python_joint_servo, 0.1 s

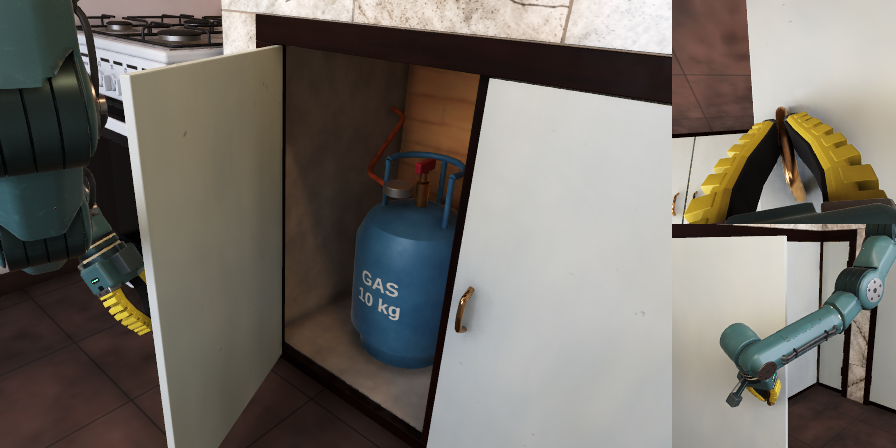R joints -77 0 24 49 -20 -102 145, 192 222 392, 22 -53 -82, 92 38 0, 5. Torso joints 6. Base. Camera -129 -430 901, 69 59 -42, 67 -74 5
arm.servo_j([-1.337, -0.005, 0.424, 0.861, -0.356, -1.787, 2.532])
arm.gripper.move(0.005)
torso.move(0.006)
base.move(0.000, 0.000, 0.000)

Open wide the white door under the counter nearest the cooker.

arm.servo_j([-1.360, 0.166, 0.358, 0.723, -0.293, -1.783, 2.643])
arm.gripper.move(0.000)
